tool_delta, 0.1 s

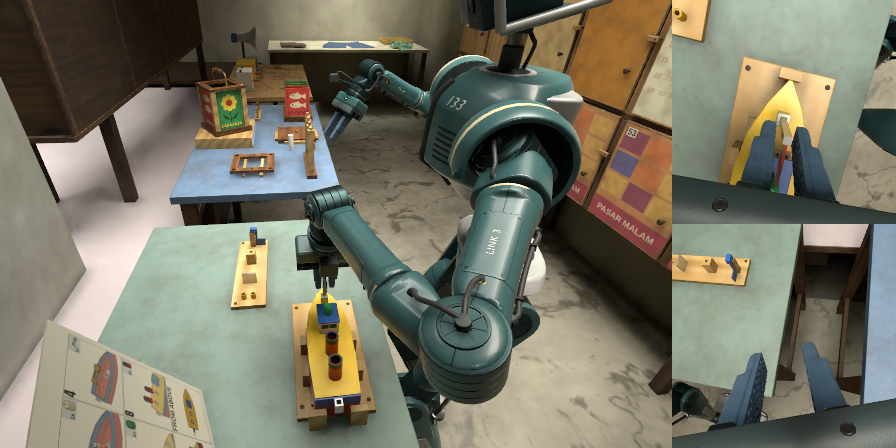R -6 378 1080, -54 80 -28, -46 0 89, 33. L -12 502 564, -3 97 24, 99 0 14, 16. Base. Camera 1441, 1 54 84, 100 -2 0

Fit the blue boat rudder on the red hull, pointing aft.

R500500500 L501500495500500500500 B500500500
